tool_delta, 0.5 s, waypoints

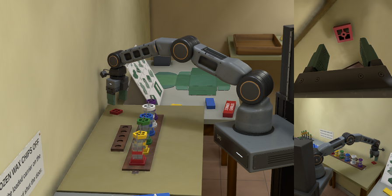R -154 690 2092, -7 100 5, 60 0 80, 68. Base. Camera 758, -1 31 95, 100 3 0

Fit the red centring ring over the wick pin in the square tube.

R508502528500502495500
